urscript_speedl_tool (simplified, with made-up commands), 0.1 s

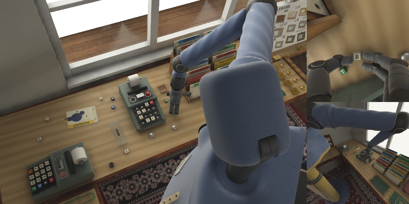R 166 1344 834, 0 100 -1, -9 0 -100, 22, tips 0 -24 159, 15 21 160, -15 21 160. Base. Camera 1357, 3 84 54, 100 -3 0

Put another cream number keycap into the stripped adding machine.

speedl(in_tool([0.000, 0.000, 0.000, 0.00, 0.00, 0.00]), a=5)
rq_move(229)
set_thumb([0.000, 0.019, 0.001])
set_index([0.000, -0.019, 0.000])
set_middle([0.000, -0.015, 0.000])
set_base([0.000, 0.000, 0.00])
